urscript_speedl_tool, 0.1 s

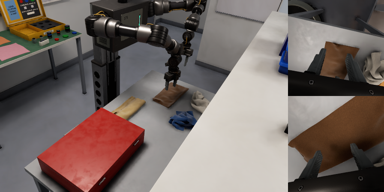R 244 861 1266, 0 100 2, 78 -2 62, 64. L 336 780 1467, -8 99 -12, 83 0 -55, 45. Base. Camera 941, 4 60 80, 100 -7 0

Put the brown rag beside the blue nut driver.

speedl(in_tool([0.002, 0.036, 0.045, 0.09, -0.07, -0.54]), a=5) # right
rq_move(107) # right
speedl(in_tool([0.000, 0.000, 0.000, 0.00, 0.00, 0.00]), a=5) # left
rq_move(152) # left
set_base([0.000, 0.000, 0.00])
